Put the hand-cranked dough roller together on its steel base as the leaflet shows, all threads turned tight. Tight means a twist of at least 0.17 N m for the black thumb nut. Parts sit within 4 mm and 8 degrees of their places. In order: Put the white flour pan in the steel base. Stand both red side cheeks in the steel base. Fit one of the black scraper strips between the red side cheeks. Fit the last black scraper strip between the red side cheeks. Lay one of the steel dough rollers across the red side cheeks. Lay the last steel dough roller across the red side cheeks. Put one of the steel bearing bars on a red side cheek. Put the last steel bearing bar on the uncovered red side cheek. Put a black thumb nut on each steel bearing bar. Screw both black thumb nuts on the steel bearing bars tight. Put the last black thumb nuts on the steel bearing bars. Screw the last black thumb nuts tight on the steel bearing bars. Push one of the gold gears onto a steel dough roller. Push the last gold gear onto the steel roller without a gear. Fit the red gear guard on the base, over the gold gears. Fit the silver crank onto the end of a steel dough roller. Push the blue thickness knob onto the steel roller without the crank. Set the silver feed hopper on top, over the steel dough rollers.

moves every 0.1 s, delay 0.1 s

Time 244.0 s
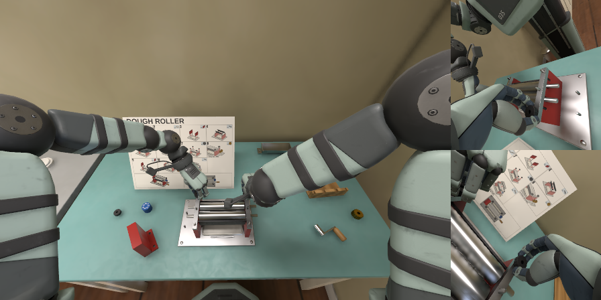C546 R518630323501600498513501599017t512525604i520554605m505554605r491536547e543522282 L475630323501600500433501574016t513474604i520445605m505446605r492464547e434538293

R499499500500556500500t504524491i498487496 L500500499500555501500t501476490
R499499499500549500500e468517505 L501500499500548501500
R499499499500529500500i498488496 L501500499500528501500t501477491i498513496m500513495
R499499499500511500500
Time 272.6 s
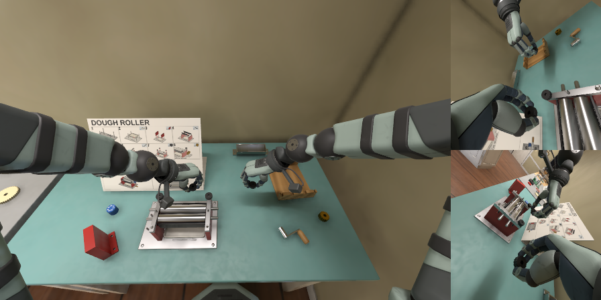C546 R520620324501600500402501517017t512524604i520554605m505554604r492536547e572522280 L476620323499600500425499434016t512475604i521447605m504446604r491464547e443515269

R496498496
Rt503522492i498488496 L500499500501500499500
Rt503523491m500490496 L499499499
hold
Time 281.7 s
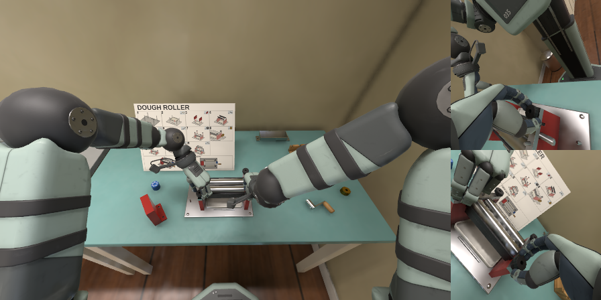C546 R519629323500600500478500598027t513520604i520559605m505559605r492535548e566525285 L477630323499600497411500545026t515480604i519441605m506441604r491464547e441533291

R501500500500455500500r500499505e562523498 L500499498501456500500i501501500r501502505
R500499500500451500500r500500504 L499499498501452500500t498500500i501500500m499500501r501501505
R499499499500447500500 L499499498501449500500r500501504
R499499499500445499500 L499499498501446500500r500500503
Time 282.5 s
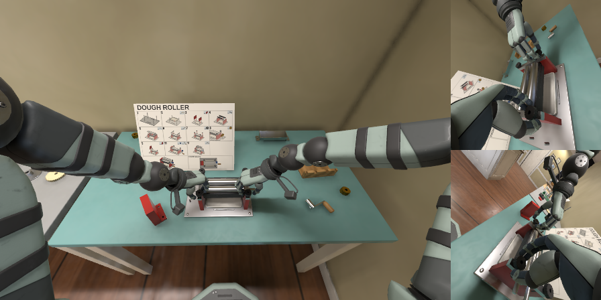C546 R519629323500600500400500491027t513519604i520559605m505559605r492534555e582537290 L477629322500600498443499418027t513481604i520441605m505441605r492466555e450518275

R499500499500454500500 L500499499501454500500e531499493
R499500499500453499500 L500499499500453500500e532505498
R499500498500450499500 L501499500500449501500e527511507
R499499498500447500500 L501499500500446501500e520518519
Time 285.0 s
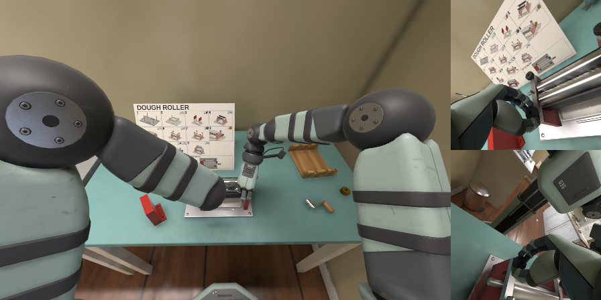C546 R519630323500600500450500414018t512523604i520555605m505554605r492534555e560538297 L476629322499600499534499406018t513476604i520445605m505446605r492466555e457523280

R500499499500546500500t504527488r500500498 L499499499500546500500t504464481i497520492m499519491r500500497
R500498498500545500500t505528488i497486495m500486494r500500498 L499499499500546500500t504464480i497521491m499519490
R500498498500544500500t504527489r500500498 L499499499501545500500t504464480m501518491r500500498
R500499498500545500500t505529487i497484494m499485493r500500498 L499499499501545500500t502466482i499520492m501517492r500500498e437517497
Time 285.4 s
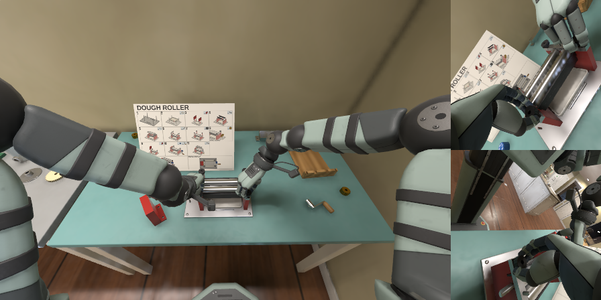C546 R519630323500600500408500461016t512525604i520554605m506553605r492534552e577538292 L476630322499600500470499405017t515475604i518445605m507447604r492466552e431525281

R500499498500547500500t505528488i498485495m499486494r500500498 L500499498500548500500t502467483i500518493m497516493r500500498e456513494
R500499498501550500500t504523491i499488496m499489495r500500498 L501499498500551501500t501470486i500516495m497514494r500500498
R500499498500554500500t504524491r500500498 L501499499500555500500t501474489i498513496m496513494r500500498
R500499498500556500500t504525490i498488496r500501498 L500499500500557499500t501478491i498511496m499511495r500499498
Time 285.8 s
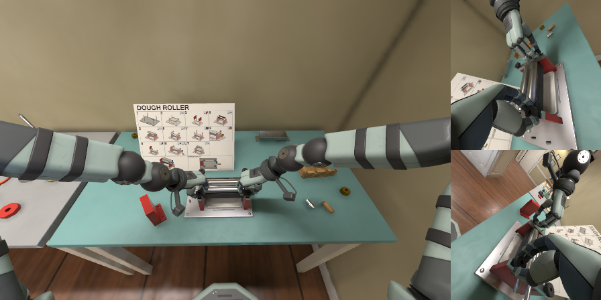C546 R519630323501600499405501532016t512524604i521554605m505553605r492534550e586535285 L477630322499600500415499447016t512475604i521446605m506446605r492466550e415531280

R500499498500554500500 L500499500500555499500t501481493i498509497m499510496r500499498
R500499498500550500500t505523491m500489495r500501498e466481501 L500499500501551500500t501483494i498508497m500509496r500499498
R500499498500546500500 L501499500501547500500i498509497
R500499498500545500500 L501499500501545501500t501481493i498510497m500510496r500499499
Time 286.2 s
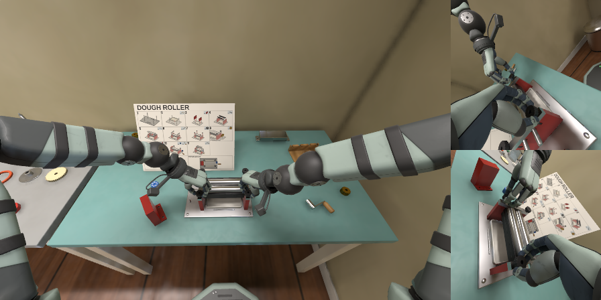C546 R519630323500600498451502587016t512525604i520554605m505553605r492535548e574527284 L477630323501600500402501518017t513475604i521445605m505446605r492465548e419536286

R500499498500544499500t504522492i498488496m500489496r500501499 L501499500500545501500t501477491i498512496m500511495
R500499498500547499500 L501499499500547501500t501474489i497514495m499513494
R499499498500550499500t504521492 L501499499500549500500t501473489i497515495m499514494
R499499498500553499500 L501499499501553500500t501473488
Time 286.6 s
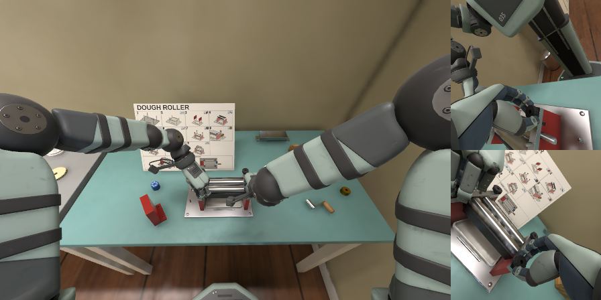C546 R520630323500600498516502599017t513525604i521554605m506554605r492536547e545522282 L477630323501600500434501575016t513474604i520445605m504446605r492464547e434538293

R499499499500556499500t503520493i498489496m499490495 L502499499501555501500
R499499499500548499500 L502499499501547501500t501474489
R499499498500527499500t503520493m499490496 L502499499500526501500t501475490i498514495m501513494
Lt501476490
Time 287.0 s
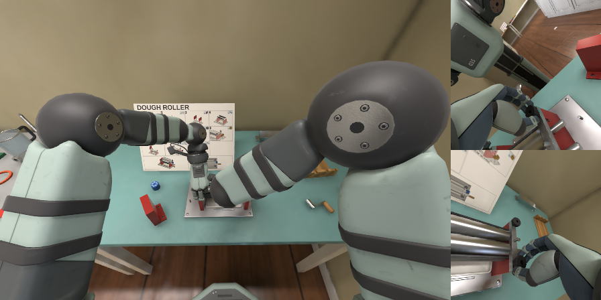C546 R519630323500600499570501572017t512524604i521554605m505553605r492536547e529526281 L477629323501600499490501600016t513475604i521445605m504446605r492464547e454539295

Rt504519494i498490497m500491497 Lt501477491i498513496m500512495
Rt503515495i498491497m500493497 Lt501479492i497512496m499511495
Rt503517494i497490497m500491496
Rt503519493i497489496 Lt500480492
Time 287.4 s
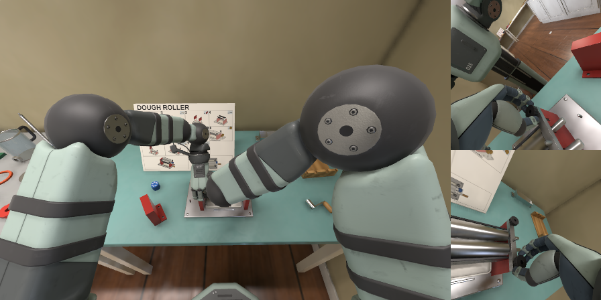C546 R519630323500600498570501571017t513525604i520555605m505554605r492536547e529526281 L477629323501600499491501600017t513475604i520445605m505446605r492464547e454539295

R500499499500499500500t502511497i499493498m500494498 Lt500489497i499507498m500506498
R500499499500497500500t500501500i501499500m500499500 L501499499501497500500t500499500i501501500m500501500
R500499499500493500500t500499500i501500500m500501500 L501499499500492500500t501500500i501500500m500499500
R500499499500485500500i500501500 L500499499500484500500t501500500i500499500
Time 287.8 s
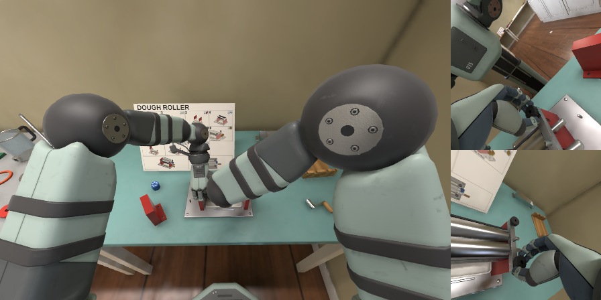C546 R519629323500600499567501574019t513523604i521556606m505554606r492536547e530525281 L477629323501600500486500599019t513477604i521444606m505445606r492464547e452539295

R500500499500475500500t500499500m500501500e518494502 L500499499500475499500t500500499i500499500m500499500
R501499499500465500500i500501500m500501500 L500499499500465500500t500501500i500499500
R501499499500457501500t499497500i500503500m500504500 L500499499500457500500t500503500i500496500m500497500
R501499499500453501500t499496500i500503500m500504500 L499499499500453500500t500504500m500496500
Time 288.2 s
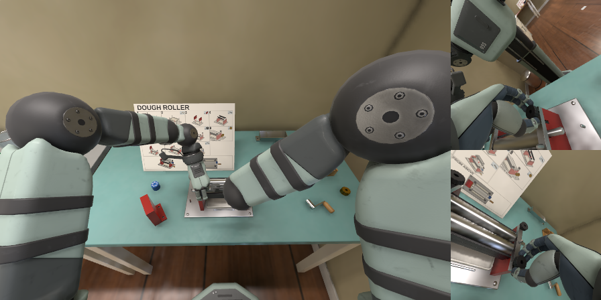C546 R520630323501600498526502596023t513522604i521557605m505556606r492536547e540522281 L477630323501600500443500582023t513478604i521442606m505443606r492464547e439538294

R501500498500452500500t499497500 L499499499500452500500m500497500e452498488
R501500498501454500500t500499500r500499504 L500500499500454500500t500502500i499500500r500501504
R501500499501455500500 L500500499500455500500r500502505
R501500499500454500500i500499500m501500500r500499504e560517499 L500499499500454500500m501500500r500502506
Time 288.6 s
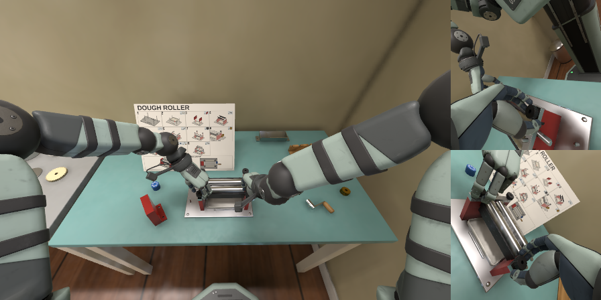C546 R519630323501600499461501592028t513519604i520560605m505559606r492535549e568525284 L477630323500600500404500529028t513481604i521440606m505440606r492465550e421536288

R501500499500451500500r500499505e540512496 L500499498500452500500r500501505
R500498499501447500500 L500499498500449500500
R499498500501444500500r500499504 L499499498501445500500r500500502
R500499500500444500500 L500499498501445500500
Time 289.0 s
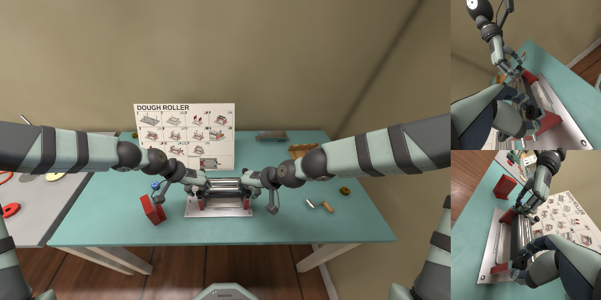C546 R519630323501600500409501542027t513519604i520559605m506559606r492534554e582531284 L477630323499600500410499457028t513481604i520441606m506440606r492466555e414533281

R500500500500447500500 L501499499500448500500
R500500500500451500500 L501500499500451500500e537483502
R500500499500454500500 L501499499501454500500
R500499498500455500500 L500499499501455499500e560485504
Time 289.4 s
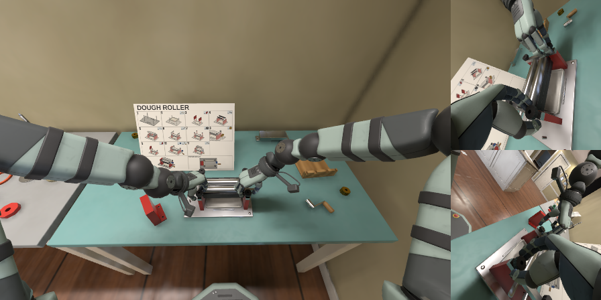C546 R519629323500600500404500472027t513519604i520559605m506559606r492534555e576535290 L476630322499600499459499409028t513481604i520441606m506440606r492466555e428525280

R500499498500455500500 L501499499500455499500
R499500499500453500500 L501500498500452500500
R499500499500451500500 L500500499500450500500
R499500498500448499500 L500499500500447500500
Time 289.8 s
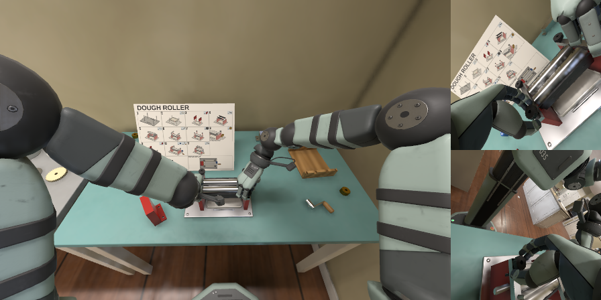C546 R519630323499600500443500418027t513519604i520559605m506559606r492534555e560537297 L476630322499600499525499403028t513481604i520441606m506440606r492466555e456522279

R498500498500446499500 L500499500500445500500e541515503
R498500498500461499500 L500500498501460500500
R499499499500483500500 L499500498
L500499499500497500500
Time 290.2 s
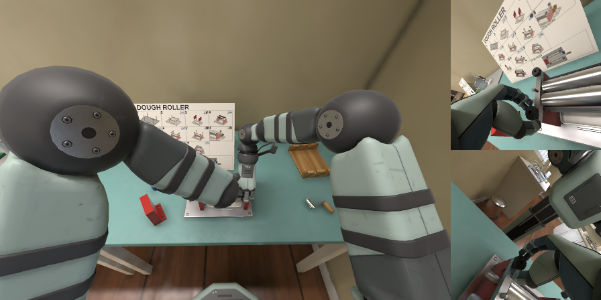C546 R519629323500600500493500400027t513519604i520559605m506559606r492534555e544538296 L477629322499600499571500430028t513481604i520441606m506440606r492466555e469526279

hold
L501499499500500500500
L499500499
Rt500501500i499498500m500498500 Li500502500m500502500
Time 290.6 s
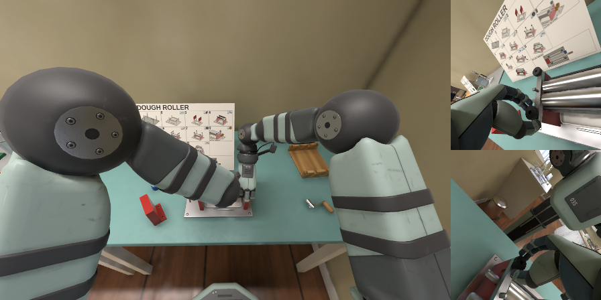C546 R519629323499600500492500400027t513519604i520559605m506559606r492534555e543538297 L477629322499600499571500430028t513481604i520441606m506440606r492466555e468526280

R499500499500502500500t500504500i499495500m500495500 L499500499500502500500t500496501i500505500m500506500
R500500499500504499500t500505500i500494500m500494500 L500500498500504500500i500506500
R501500499500511499500i500495500m500494500 L501499498500510500500t500495500i500506500m500505500
R501499499501519500500t499500500i500498500m500499500 L501499498500518500500i500502499m500502499
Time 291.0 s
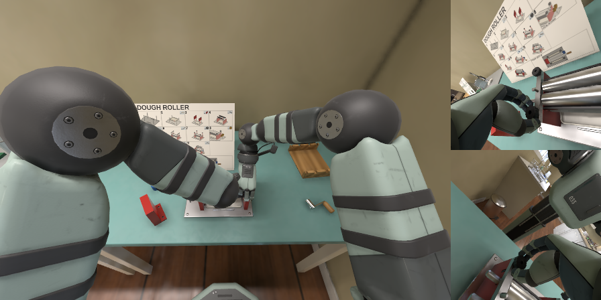C546 R519630323500600500485500401020t513522605i520555606m506555606r492534555e546538297 L477629322499600499566500425021t513478605i521444606m506445606r492466555e467525279

R501499499501529501500t501513497i499493498m499494497r500500499 L500500499500529499500t501489497i499506498m499506497
R500499499500539501500t504527489i498486494m499487493r500500498 L500500499500539499500t502478492i498512496m499511495r500500498
R500499499500544500500t505534484i497482492m499483491 L500499499500545500500t502477491i498513496m499512495
R500499499500546500500t505531486i497484494m499485493r500500498 L500499499501546500500r500500497
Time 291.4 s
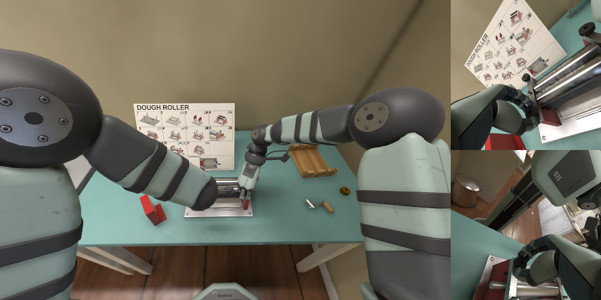C546 R519630323500600500439500421016t512525604i521553605m505554605r492534554e560537296 L476630322499600499522499402017t513475604i521446605m505447605r492466554e455522279

R500498498500546500500i497483494m499484493r500500498e543496488 L500499499501546500500
R499498498500544501500t506529487i497484494r500500498 L500499499500545500500t501479492r500500498
R499498499500544500500t505526489i497485495m500486494r500500498 L500499499500545500500t501481493i498511496m501510496r500500498e432516501
R500499498500546500500t505522492i497488496m501489496r500500498 L500499499500547500500t501482494i498510497m501509496r500500498e452512496
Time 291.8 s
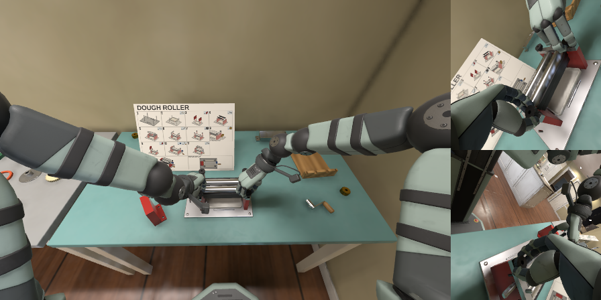C546 R519630323501600500403501474016t512524604i520553605m504552605r492534552e576535290 L477630322499600499459499409017t513475604i521446605m504447605r492466551e428525280

R500499498500549500500t503519494i498490497m501492497r500500498 L500499499500551500500t501483494r500500498
R500499498500553500500t502515495i498491497m501494497r500500498 L500499499501554500500t501484495i498509498m500508497r500500498
R500499498500556500500t502513496i499492497m500494497r500501498 L500499499501557500500t501482494i498510497m499509496r500499498
R501499498500555500500t502511497i499493498m500494498r500501498 L500499499501556500500t502480493m499510496
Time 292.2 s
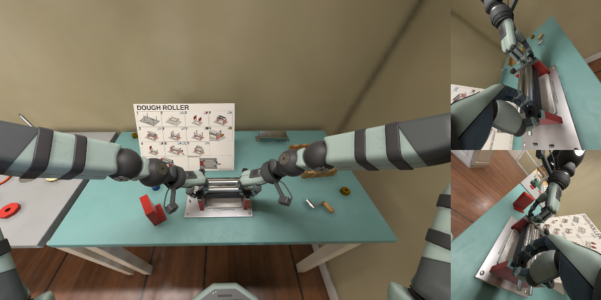C546 R519630323501600499412501547017t512524604i520554605m505554605r492534549e581531284 L477630322499600500408500462017t513476604i521446606m505447605r492466549e416532281

R501499498500552500500t503513497i499492498m500493498e470484498 L500499499500553500500t502478492i498512496r500499499
R501499498500549500500t504519494i498489497m500490496r500501499e458485502 L500499500500550500500t502479493r500499499
R500499498501546500500t504520493i497487496m500488495 L500499499500546500500
R500499498500545499500t503519493m499489495r500501499 L500499499500545500500
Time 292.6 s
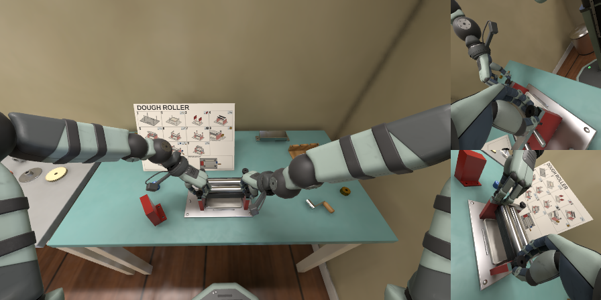C546 R519630323500600498464501593017t513525604i521554606m506554606r492535548e565524283 L477630323501600500405500533017t514475604i521446606m505447605r492465548e423536288

R499499498500546499500t503516495i498488496m499490496e426491493 L500499499500546500500t500481493r500499499
R500499498500550499500t502515495i498489496m499491496 L501499499501549500500
R500499498500553499500t502514495 L501499499501552501500t500483494i497511496m500509496
R500499499500556499500e454514503 L501499498501555501500t500484494
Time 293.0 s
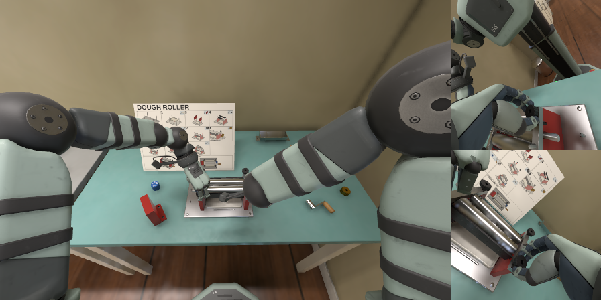C546 R520630323500600498532502595017t513524604i520554606m505554605r492536547e538522279 L477630323502600500448501586017t513475604i521445606m505446605r492464547e440538294

R499499499500549499500t502516495e473518512 L501498498500548501500
R500499498500528500500t503521493i498487496m500490496 L501498499500527501500t500485495i499510497m500509496
R500499498500510500500t503524491i498486495m500488495 Lm500508497
Rt503525490 L500498499501501500500t501481494i499512496m500510496
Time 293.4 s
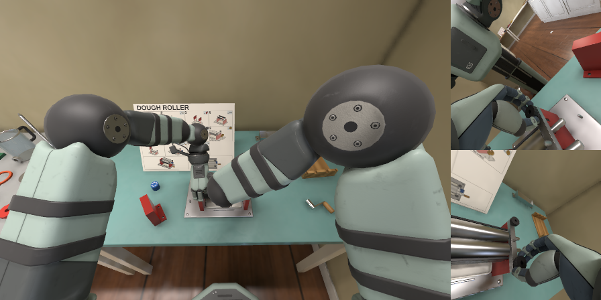C546 R519630323499600499571501571017t513524604i520554605m505553605r492536547e530526282 L477630322501600499491501600017t513475604i520445605m505446605r492464547e454539295

Rt503524491m500489495 Lt501478492i498513496m500511495
Rt503522492 Lt500484495i498510497m500509496
Lt500482494i498511497m500510496
R499499498500499500500t501513496i498492497m500494497 Lt500489497i498507498m500506498
R499499498500497500500t500502500i500499500m500499500 L500498499500498500500t500498500i500501500m500501500
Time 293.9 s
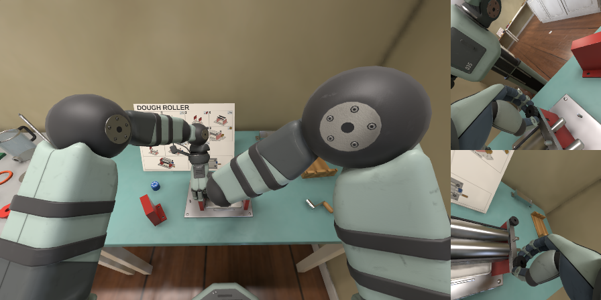C546 R519630323500600499571501571017t513524604i520554605m506553605r492536547e530526282 L477630323501600500490500600017t512475604i521445606m505446605r492464547e454539295

R499499498500493500500t500499500i500501500m500501500 L500499499500493500500t500501500i500499500m500499500
R500499499500486500500 L500499499500486500500
R500499499500477500500t500499500i500500499 L500499499500476500500t500501499i500500499m500500499
R500499499500466500500i500500499m500501500 L500499499500465500500i500499500m500500499
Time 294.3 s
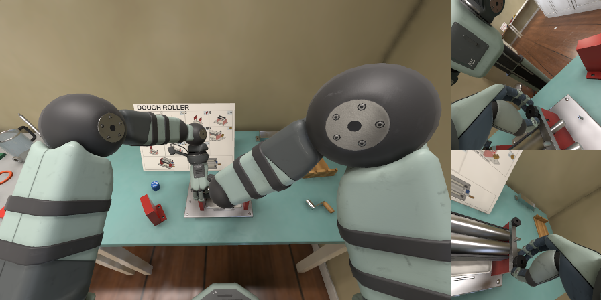C546 R519630323500600499559501580020t514522605i521556606m505555606r492536547e533525282 L477630323501600500477501597021t512477604i521443606m505444606r492464547e448539295

R500499499500457500500t500496500i500504500m500504500 L499500499500457500500t501503500i500497500m500497500
R500499499500453500500m500505499 L499500499500454500500t501504500i500496500m500496500
R501499499500453500500e567503510 L500499499500453500500t500503500i500498500
R501500499500454501500t500499500m500502500r500499502 L500499499500454500500t500501500r500501503
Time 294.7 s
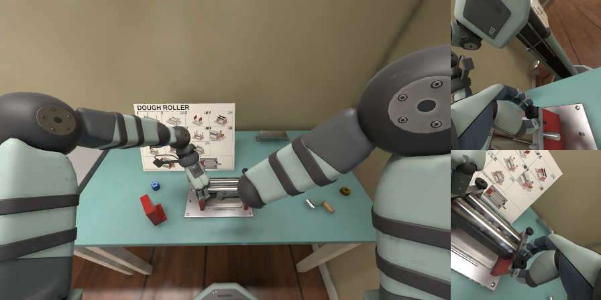C546 R519630323501600498502502600027t514519605i521559606m505559605r492536547e553522283 L477630323501600500425500566027t513480604i521440606m505441606r492464547e431537292

R502500499500455501500t499501500r500499504 L500499499500455500500i499501500m500500499r500502505
R502500499501454500500i499500500m500499500r500499505e559516498 L501499498500455500500m500501500r500502506
R500500498501451500500m500499500r500499505e539511495 L500499498500452500500r500501505
R499499499501447500500r500499504 L499499498501448500500r500501504
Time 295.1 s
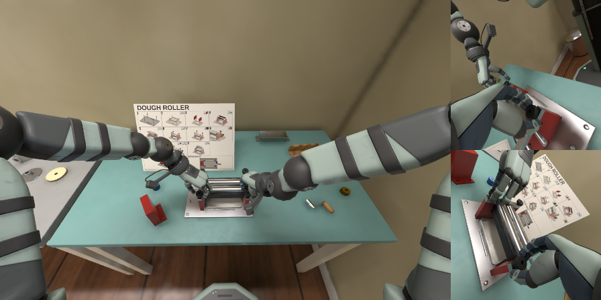C546 R519630323500600499441501581028t513519605i520560606m505560605r492535551e577528283 L477630323500600500400500506027t513480604i520441606m505441605r492466552e418533284

R499498499500444500500i500499500r500499503 L499499498501446500500
R500499500500443500500r500500502 L500499499500444500500
R501500500500446500500 L501499499500447500500e523484496
R501500500500449500500r500500501 L501499499501450500500e533486501
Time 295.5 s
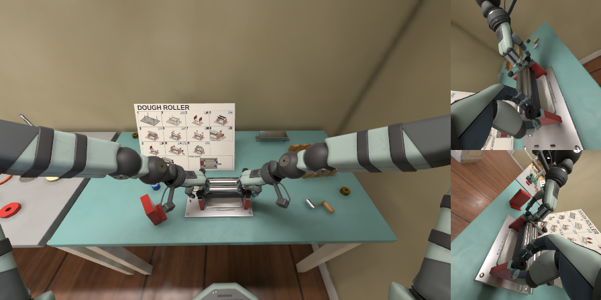C546 R519630323501600499403501525027t513520605i520559606m505559605r492534555e583533286 L477630322499600500419499442027t513480604i520441606m505441605r492467555e419529280

R500499499500452500500 L500500499501453500500
R499499498500454500500 L500499499501454499500e563485501
R500500498500455500500 L501499499500454499500
R500500499500454500500 L502499499500453500500e563499501
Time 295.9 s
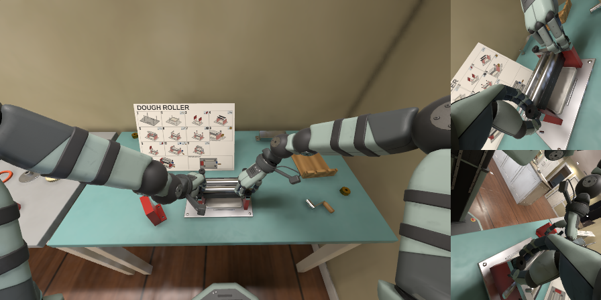C546 R519630323500600500414500449027t513520605i520559606m505559605r492534555e570536294 L476630322499600500482500402027t513480604i520441606m505441605r492467555e444521279

R500500499500452500500 L501499499500451500500
R499500499500448500500 L500500499500447499500e549511503
R499500499500446499500 L499500499500445500500
R498499499500462499500 L500500498500460500500
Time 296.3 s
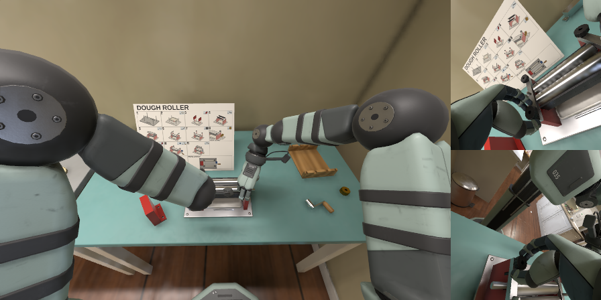C546 R519630323499600500468500405027t513520605i520559606m505559605r492534555e548538297 L476630322500600499551499414027t513480604i520441606m505441605r492467555e465525280

R499499498500483500500
R500499498
L500499499500500500500
hold
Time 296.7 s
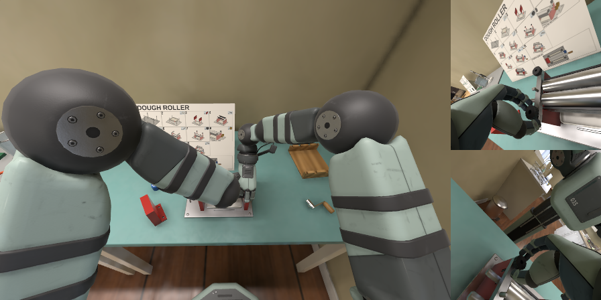C546 R519630323499600500493499400027t513520605i520559606m505559605r492534555e544538297 L477630322500600499571499430027t513480604i520441606m505441605r492467555e468526280

hold
R500500500501503499500t500501500i500498500m500499500 L500500499501502500500i500502500m500501500
R500500500501506499500t500505500i500495500m500495500 L500500499501505500500t500497501i500505500m500505500
R500499499501512500500i500494500 L500500499500512500500t500496501i500506500
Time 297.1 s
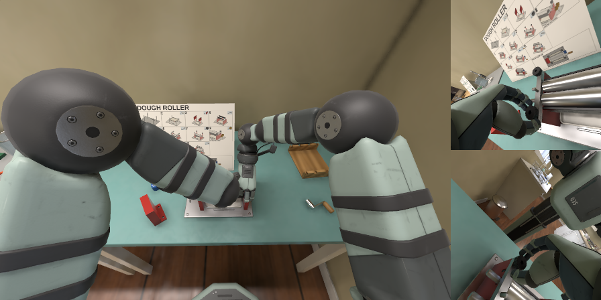C546 R519630323500600500490500400026t513520605i520558606m505559605r492534555e544538297 L477630322500600500570500429026t513480604i520442606m505442605r492467555e468526280

R500499498500520501500t500505500i500499500m500495500 L499499499500520500500i500505500m500505500
R500499499500531501500t500505499i499496499m500497499 L499499499500531500500t500497500i500502500m500501500
R500499499500540500500t502519493i498489496m499491496r500500498 L500499499500540500500t501486495i499508497m500507497r500499499
R500499499500545500500t504526489i498485495m499488494 L500500498500545500500t502473489i498515495m500513494r500500498
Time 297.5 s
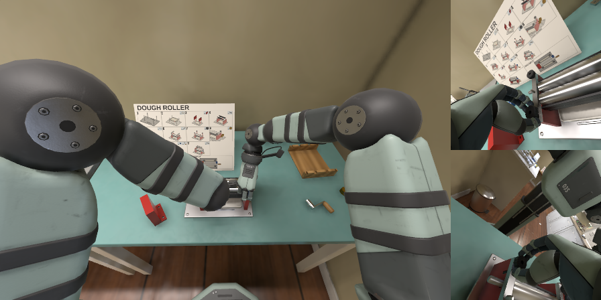C546 R519630323500600500457500410020t512523605i520556606m506556606r492534555e557538297 L476630322499600499542500409020t513478605i520445606m505446606r492467555e459523279

R500499498500546500500t504524491r500500497 L499499498500547500500t502471487i497516494m500514493r500500497e437501507
R499498498500546500500t505526490i498484495m500487495 L499499499500547500500m500514493
R499498498500545500500t506529487i497482494m500486494r500500498e538497485 L499499499501545500500i497516494m499515493r500500498
R500498498500545501500t507532484i497482493m500485493r500500498 L499499499501545500500t502475489m499514494r500500498e438515498
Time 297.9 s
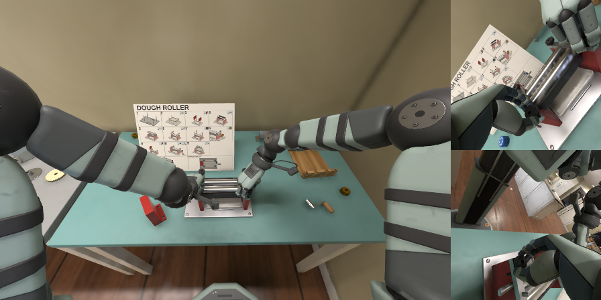C546 R519630323501600500411501455016t511525604i520554605m505553605r492534552e574535291 L477630322499600499477499403017t513475604i520446605m506446605r492466552e432525281

R500498498500546501500t506529487i497484494m499488494r500500498 L500499499500547500500t502476491i498514495m499513495r500500498e458511494
R500498497500550500500t506525490i498486495m499490496r500500498 L500498499500551501500t502479492m500511495r500500498
R500499497500553500500t506523491i498488495m499491496r500500498 L500499499500555500500t501480493i498512496m500510496r500500498
R500499498500555500500t506520493i498489496m500492497r500500498 L499499500500557500500t501481493i498511496m500509496r500499498
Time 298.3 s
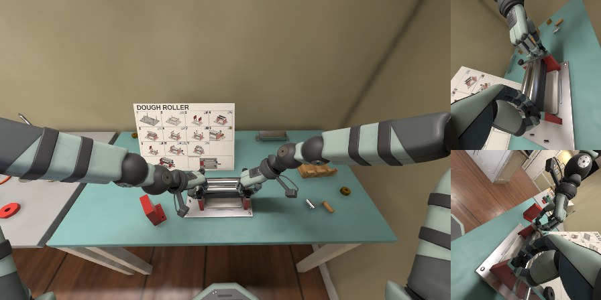C546 R519630323501600499403501522016t510525604i521554606m505553605r492534550e583533285 L476630322499600500421499439017t513476604i520446605m505447605r492466550e416530280

R500499498500554500500t506517494i498490497m500493497r500501498 L499499500500555500500t501482494i499510497m500508497
R500499498500550500500t506516495m500494498e467482500 L500499500501550500500t501483494r500499499
R499499498500547500500e455484503 L500499500500548500500t500482494i498511497r500499499
R499499498500545499500t504518494i498488496m500492497r500501499 L500499499500546500500m500509496
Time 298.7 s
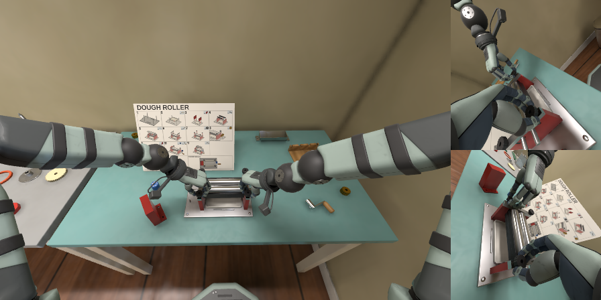C546 R520630323500600498444501583017t512525604i521555606m505554605r492535548e572526284 L477630323500600500400500510017t514475604i521446605m505447605r492465548e420535287

R499499498500544499500t504519493i498487496e430485498 L500499499500545500500
R498499498500546499500t504520493 L500499499501546500500
R499499498500550499500m500491496r500501499 L501499499501549500500
R499499499500554499500t505521492i497486495 L501498499501553501500
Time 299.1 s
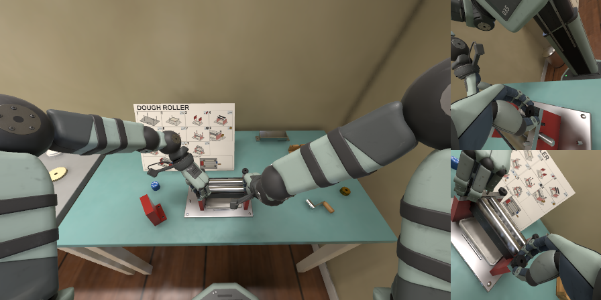C546 R520630323500600498506502600017t512525604i521555606m505554605r492536547e543521281 L477630323502600500428501569017t513475604i520445606m505446605r492465547e435538293

R499499499500556499500 L501498499501556501500
R498498499501548499500e470516507 L501498499500547501500
R499498499501527499500t505522492 L501498499500526501500
hold
